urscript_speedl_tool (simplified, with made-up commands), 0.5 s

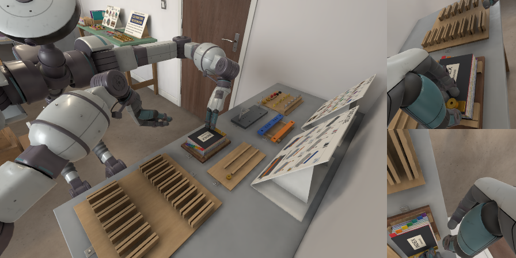R -85 441 606, 92 33 19, -38 83 41, 4, tips 21 41 153, 24 76 154, 9 54 93. L 117 509 703, 0 100 2, 25 -2 97, 23, tips 21 -36 153, 34 -79 155, 9 -79 155. Base. Camera 584, 4 62 79, 100 -6 0

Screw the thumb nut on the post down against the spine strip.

right: speedl(in_tool([0.000, 0.000, 0.000, 0.00, 0.00, 0.00]), a=5)
right: rq_move(247)
right: set_thumb([0.000, 0.000, 0.000])
right: set_index([0.000, 0.000, 0.000])
right: set_middle([0.000, 0.000, 0.000])
left: speedl(in_tool([-0.001, 0.000, -0.001, 0.01, -0.01, -1.44]), a=5)
left: rq_move(206)
left: set_thumb([0.000, 0.000, 0.000])
left: set_index([0.000, 0.000, 0.000])
left: set_middle([0.000, 0.000, 0.000])
set_base([0.000, 0.000, 0.000])
